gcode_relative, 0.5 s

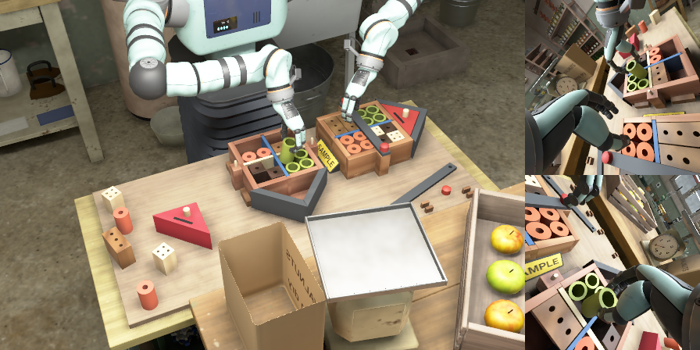R 458 -10 144, -11 -12 -99, 98 16 -13, 29, tips 12 17 104, 20 59 105, 5 59 105. L 456 162 179, 0 -1 -100, -63 78 0, 39, tips 13 -13 105, 20 -65 105, 5 -65 105. Base. Camera 1480 -457 1107, -68 25 -69, 38 93 -4

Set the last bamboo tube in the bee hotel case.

T1 G91 G1 X-8.0 Y-7.8 Z-35.8 A6.3 B-6.4 C-0.3 S25.5
T1 M100 (thumb) -0.7 -10.4 2.0
T1 M100 (index) 1.0 6.2 1.8
T1 M100 (middle) 0.0 4.2 1.4
T2 G91 G1 X-0.1 Y-0.6 Z0.2 A0.0 B0.0 C0.0 S39.1
